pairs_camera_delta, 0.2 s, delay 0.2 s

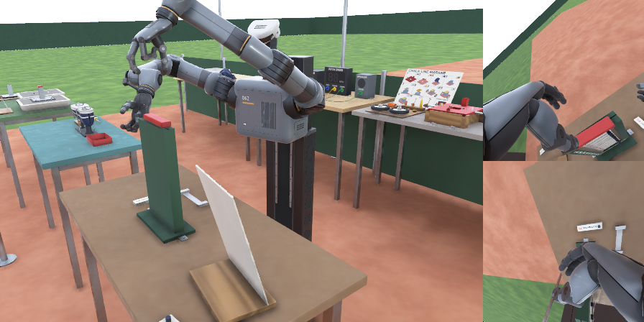R -407 -147 1305, -26 37 -89, 5 93 37, 36, tips 17 20 124, 26 72 125, 6 73 125, -13 41 67. L -265 -271 1086, 4 94 34, 82 -23 53, 68, tips 16 -4 123, 27 -88 124, 6 -89 125, -13 -41 67. Base. Camera 612, -3 -94 -34

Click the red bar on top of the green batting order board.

done
